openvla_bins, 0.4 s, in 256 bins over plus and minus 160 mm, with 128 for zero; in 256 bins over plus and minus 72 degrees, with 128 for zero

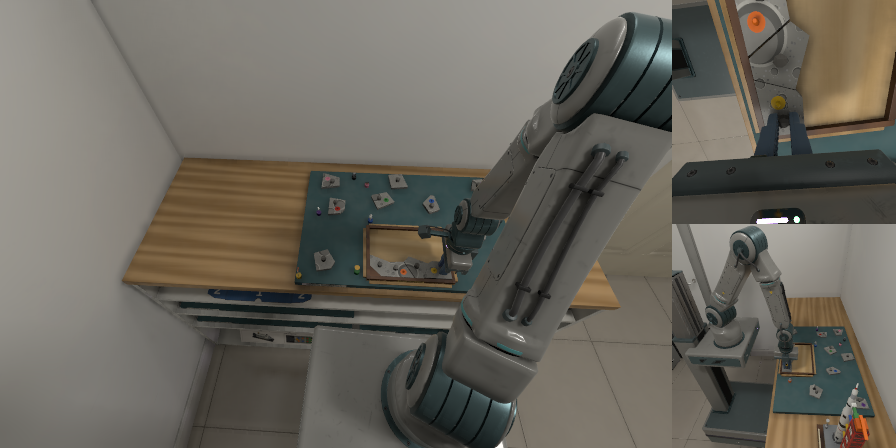R 285 115 782, -1 58 82, 11 -81 58, 13. Base. Camera 756, 0 -57 -82

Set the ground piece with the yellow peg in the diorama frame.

128 129 130 128 128 128 55 128 128 128
